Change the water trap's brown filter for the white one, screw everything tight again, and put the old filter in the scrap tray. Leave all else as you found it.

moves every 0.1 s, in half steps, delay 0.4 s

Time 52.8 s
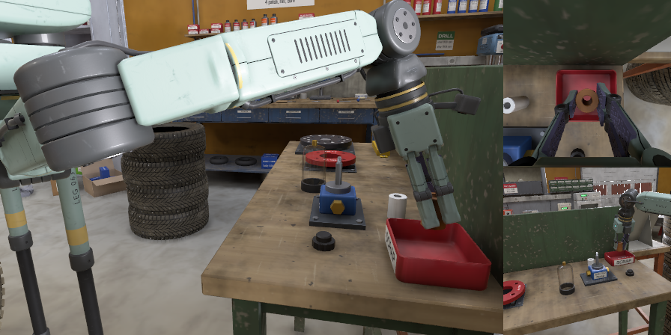C515 R558544364534594492477500403031e457505329

R501546504
R501536502
R500524500
R500516500500500500517
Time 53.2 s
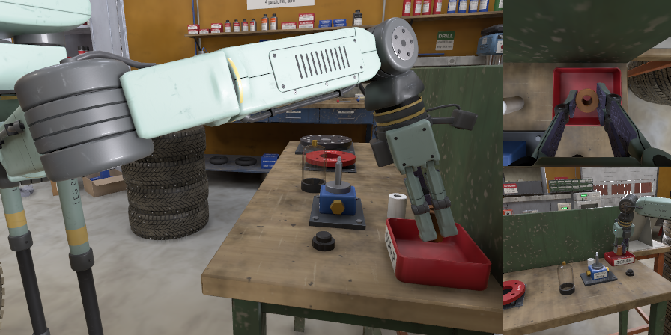C515 R558552365534594491477500403031e458509328

R498508501
hold
hold
hold
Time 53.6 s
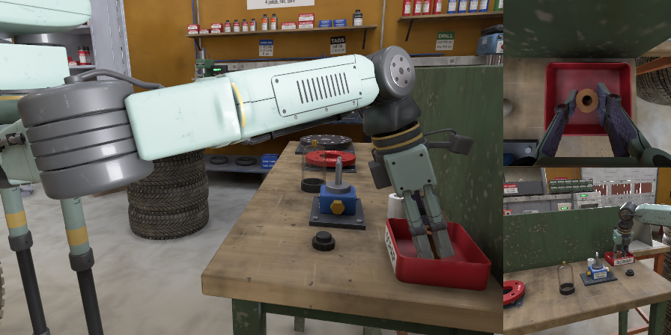C515 R558558365534594491477500403031e458511328

hold
hold
hold
R502486499
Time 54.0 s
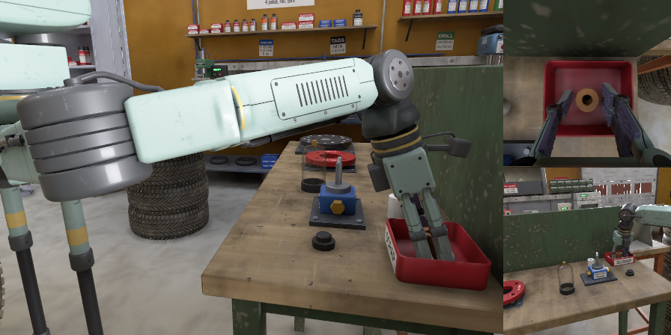C515 R558559365534594492477500403048e457512327

R500468500
R500448500
R500438500
R502442506
R502456514500500500510
R504470540
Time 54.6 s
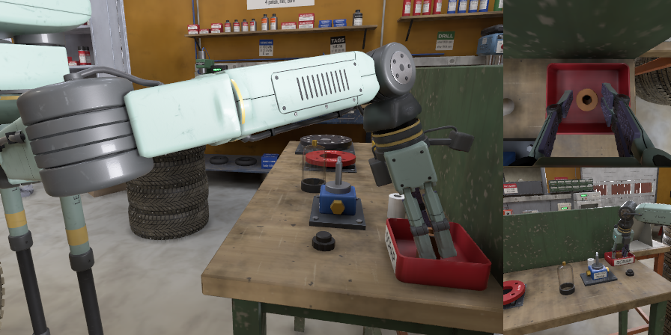C515 R558554365534594492477500403048e458509328

R507482566500498500500
R511492588
R512498598500498500500
R511504603500496500500
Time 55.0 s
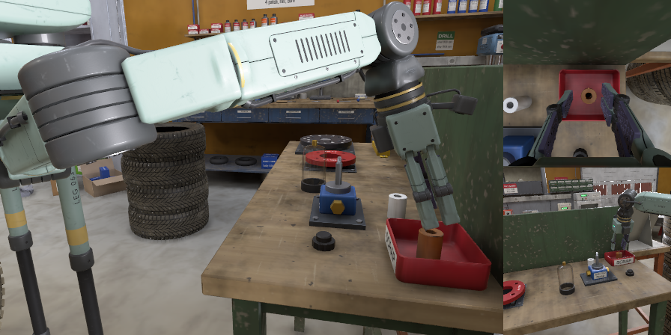C515 R558543367534594492477500403052e459503332

R511508596
R510512584500498500500
R507514564
R505516542
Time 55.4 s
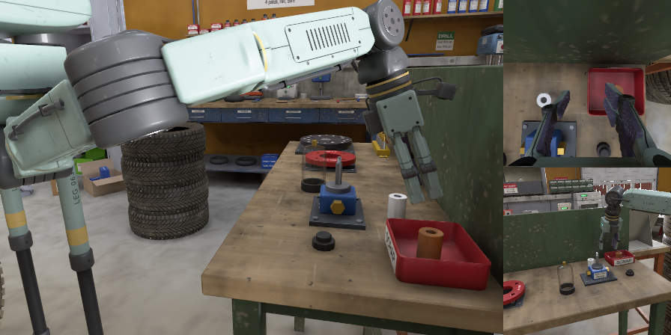C515 R560541387534594492479500402058e467501342

R502514522502498499500
R501510510
hold
R500500500
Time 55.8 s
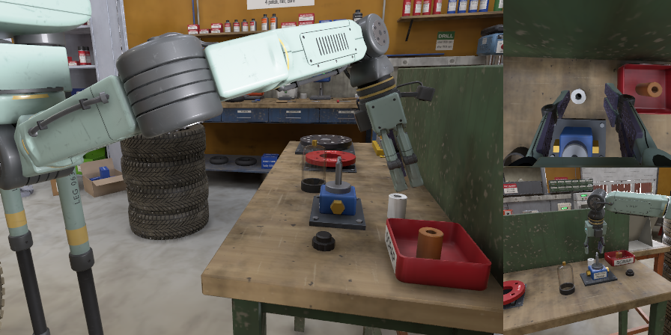C515 R562544403534594492480499402058e473502350

hold
hold
hold
hold
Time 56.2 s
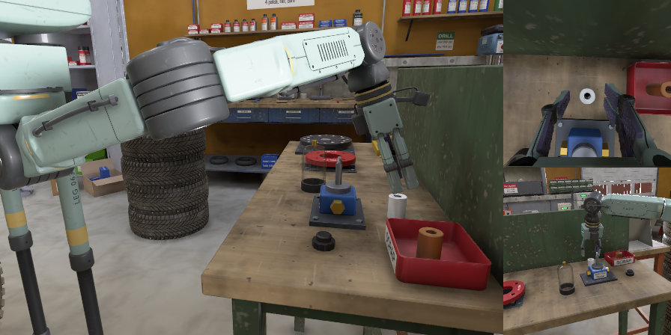C515 R562545405534594493480500402058e474502350

R500516500500500500492
R500532500
R499552498
R501558498e504534491
R500548500
R500530500
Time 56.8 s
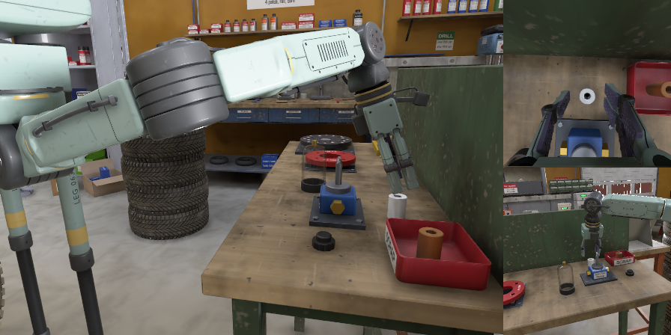C515 R562548405534594493480500402057e474504350

R500514500
hold
hold
R500498500500500500478
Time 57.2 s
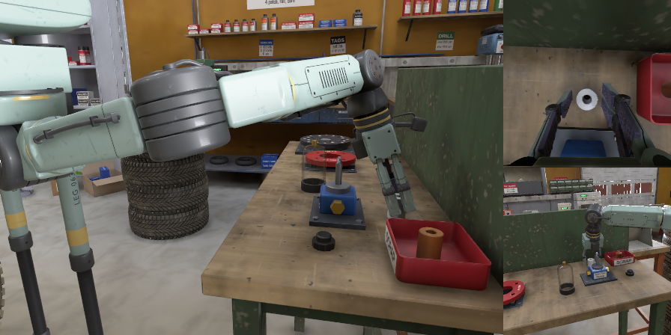C515 R562558405534594493480500402050e474509348

hold
R500500500
hold
hold
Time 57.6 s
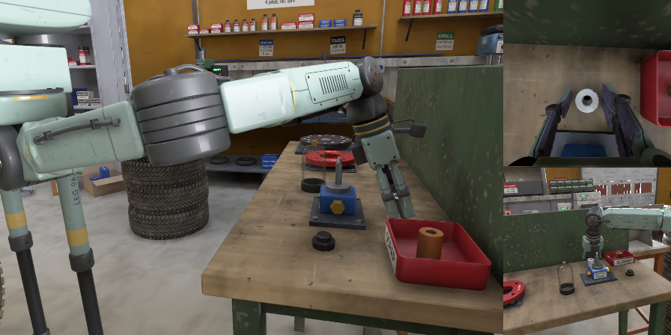C515 R562559405534594493480500402050e475510348

hold
hold
R500500500500500500496
hold
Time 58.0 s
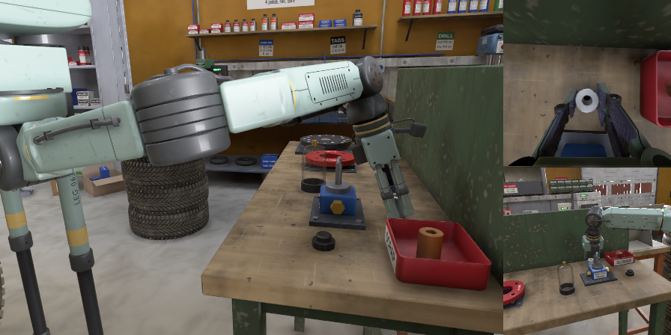C515 R562559405534594493480500402031e475510348

hold
hold
hold
R498482501
R496460501
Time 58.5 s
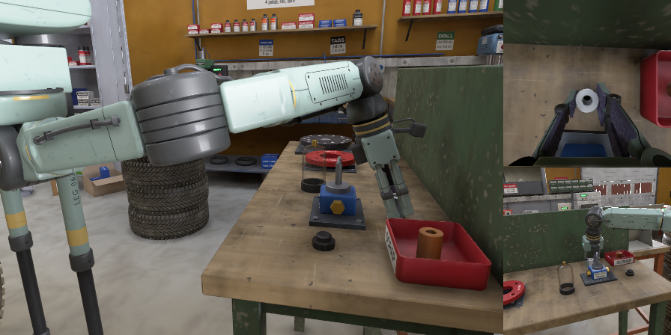C515 R562559405534594493480500402031e475510348

R483432505500498500500
R467410509500496500500
R452402513500496500500
R440404516498496501500
R432414516499496502500
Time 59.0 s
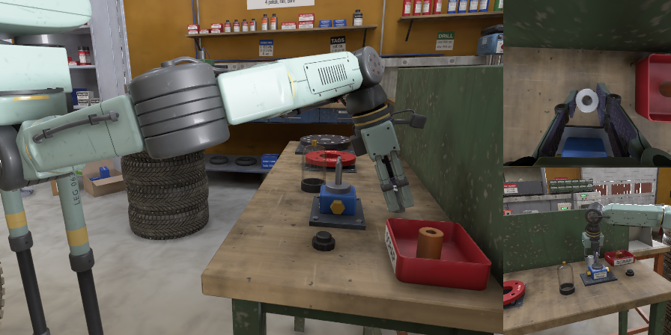C515 R561551405535594494481500402031e473505348

R426428518501496502500
R428454519
R440486516501498502500
R463510510501498502500
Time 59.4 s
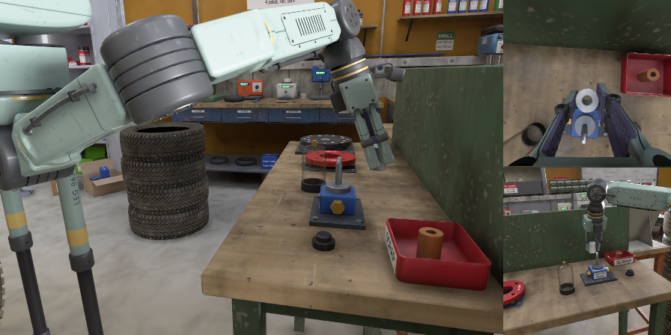C515 R548531408535593494484500401031e468494347

R485522504
hold
R500506500
hold
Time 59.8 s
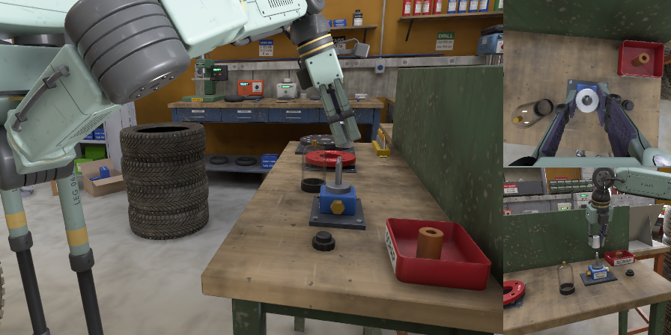C515 R536526412535593495486500401031e463491343

hold
hold
hold
hold
R499508498
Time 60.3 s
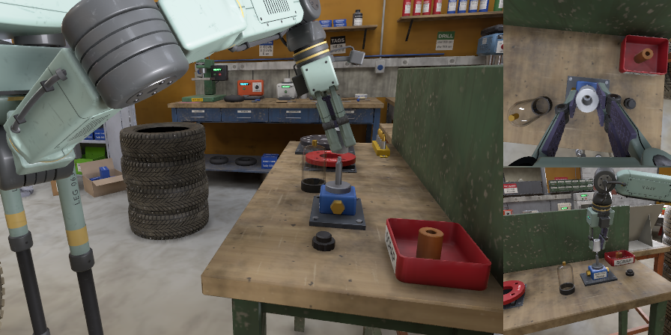C515 R535528412535594495486500401031e463491343

R499514498
R500520500
R500520500e507518496
R500522500e505516495
R500524500
R500530500
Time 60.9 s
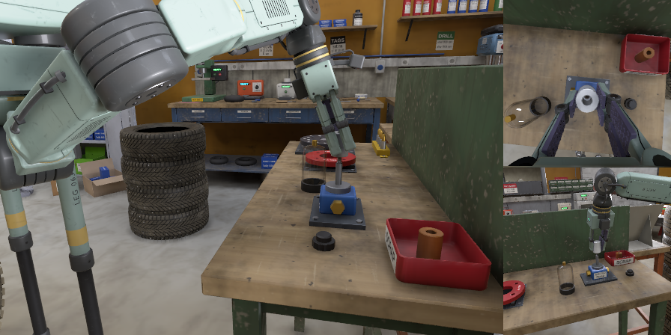C515 R535530412535594495486500401031e463492342

R500536500
R500538500
R500534500
R500526500
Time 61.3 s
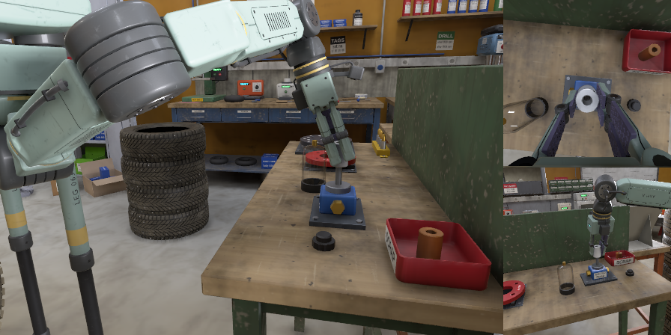C515 R535536412535594495486500401031e464496341

R500518500
R500508500
R500504500
hold
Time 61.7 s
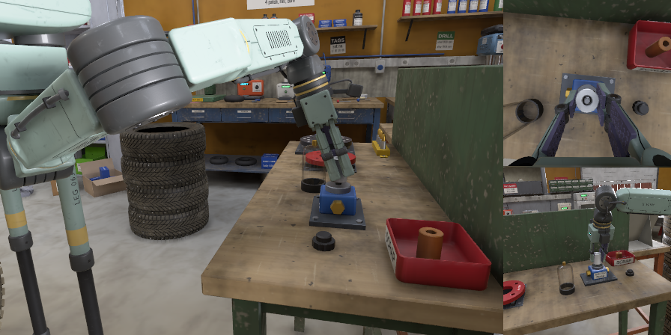C515 R535543411535594495486500401031e465499340

hold
R500500500
hold
hold
hold
R500500500500500500519
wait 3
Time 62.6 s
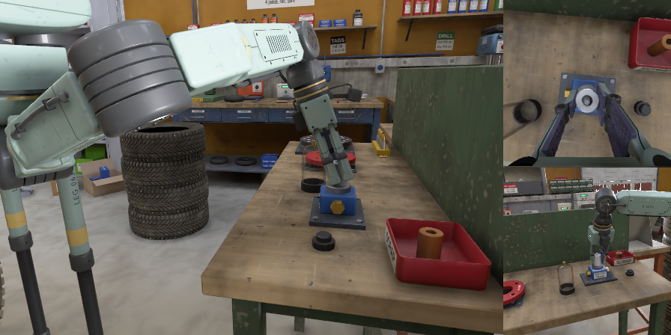C515 R535544411535594495486500401031e465499340

hold
hold
R500496500
R500484500
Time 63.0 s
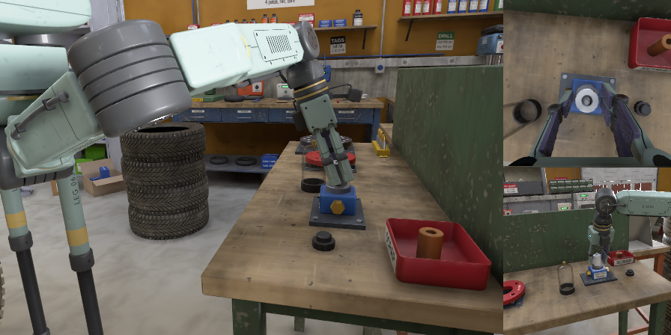C515 R535544411535594495486500401050e465499340

R500462500498498501500
R500436500497492503500
R495428489493482506506
R487446466490464511500
R478474442486448516500
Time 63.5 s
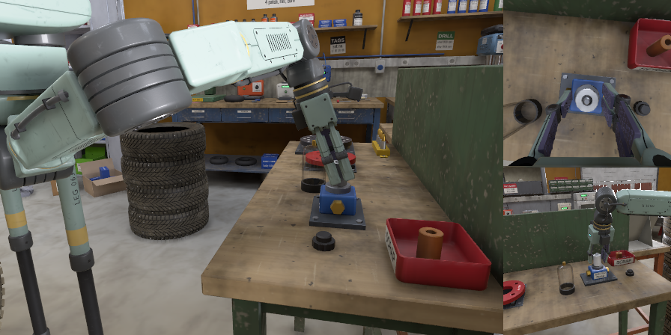C515 R535541411535594495486500401050e464497340

R471508421485434521500
R467534414485426523500
R467550414486422524500
R470560425490424523500
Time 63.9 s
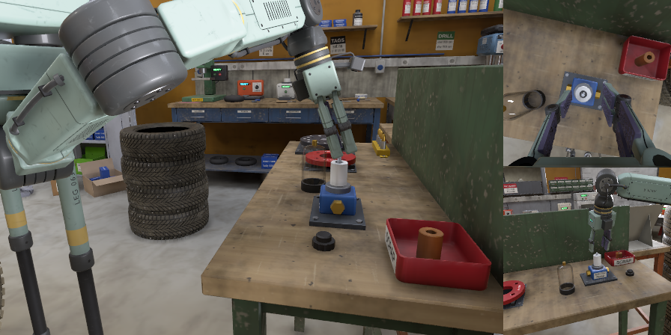C515 R533529407530595496506494400056e461493339

R474570434491426521500e472528466
R480568449494434518500
R487560466498444515500
R492552479499456513500e495518491
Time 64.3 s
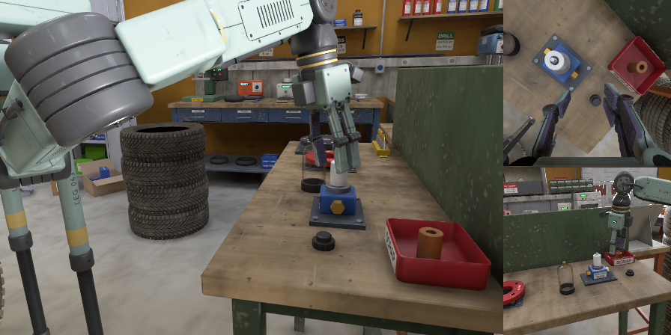C515 R526536389515599498559490420056e455503328

R495534491500472508500e496492499
R497518497499484504500e499488502
R500508500e501494502
hold
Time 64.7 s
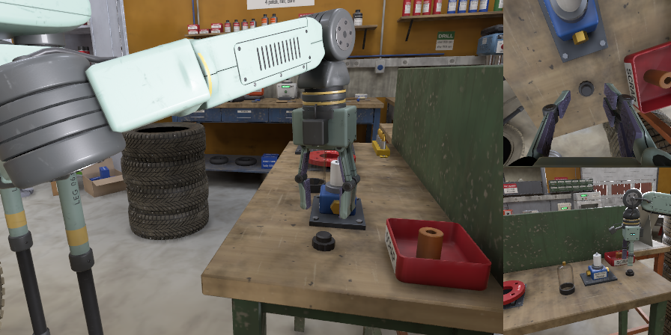C515 R523550379503600500589497455056e452508324

hold
hold
hold
hold
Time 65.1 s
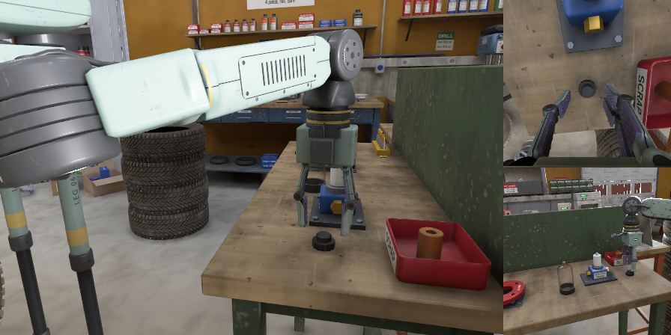C515 R522554378500600500593500464056e451507324

hold
R500508500500494500494
R498518501500488500500
R498528501500482500500
R498532501500480500500
R500528500500482500500
R500518500500488500500
